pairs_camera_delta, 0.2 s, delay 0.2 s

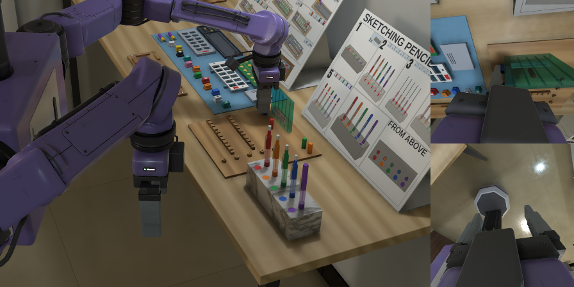R -94 98 1112, -2 83 56, -2 56 -83, 94. L 119 -92 1783, -2 83 56, 14 56 -82, 10. Base. Camera 953, 2 -83 -56

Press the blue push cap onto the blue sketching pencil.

R: position x=+0 y=+0 z=+0 | L: position x=+1 y=-13 z=-10 grip=-10 | base forward=+0 left=+0 turn_left=+0.0
